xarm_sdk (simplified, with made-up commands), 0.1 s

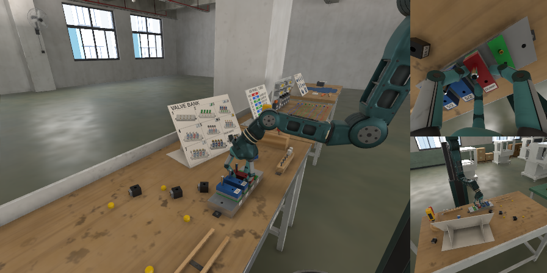R 455 93 60, 2 -4 -100, -90 -44 0, 40, tips 0 -28 152, 27 16 152, -22 13 151. Base. Camera 224 733 493, 49 -79 -38, -85 -53 1
arm.set_servo_cartesian([454.8, 93.3, 60.1, -179.9, -2.6, -63.7])
arm.set_gripper_position(231)
arm.move_thumb(0.0, -28.2, 152.0)
arm.move_index(27.5, 15.9, 152.5)
arm.move_middle(-21.8, 12.6, 151.4)
base.move(0.0, 0.0, 0.0)

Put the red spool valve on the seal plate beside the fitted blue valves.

arm.set_servo_cartesian([454.3, 93.7, 59.4, -179.9, -2.5, -63.7])
arm.set_gripper_position(278)
arm.move_thumb(0.0, -32.2, 153.0)
arm.move_index(26.6, 15.9, 152.6)
arm.move_middle(-29.8, 17.6, 153.4)
base.move(-0.1, 0.0, 0.0)
